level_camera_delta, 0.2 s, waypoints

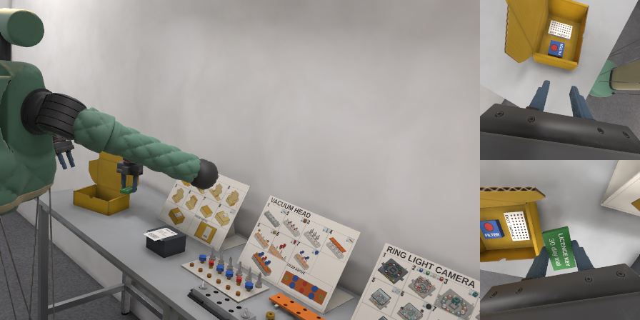R -436 719 2084, 0 100 0, 95 0 -30, 44. L -769 688 2242, 45 86 -22, -44 0 -90, 40. Base. Camera 1704, 3 25 97, 99 -11 0

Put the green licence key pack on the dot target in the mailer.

R458503535501512500496 L500500500500500500500 B500500500
